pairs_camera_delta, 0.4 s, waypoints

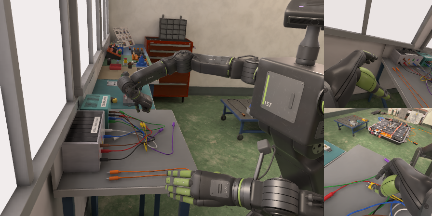R -103 11 1360, -20 67 72, 95 -5 32, 6, tips 15 31 125, 15 62 125, 7 43 74, -10 40 66, -21 39 60. L 74 182 684, -34 19 92, 93 20 30, 96, tips 15 12 123, 21 -106 124, 4 -106 125, -13 -107 122, -28 -104 102. Base. Camera 602, 6 -93 -36

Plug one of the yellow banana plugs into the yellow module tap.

R: position x=-2 y=+38 z=+25 rotation rx=+0.1 ry=+2.7 rz=+0.4 grip=+1 thumb thumb_x=+0 thumb_y=+0 thumb_z=-1 index index_x=+0 index_y=+0 index_z=+0 middle middle_x=+0 middle_y=+0 middle_z=+0 ring ring_x=+0 ring_y=+0 ring_z=+0 little little_x=+0 little_y=+0 little_z=+0 | L: position x=-1 y=+0 z=+0 | base forward=+0 left=+0 turn_left=+0.0
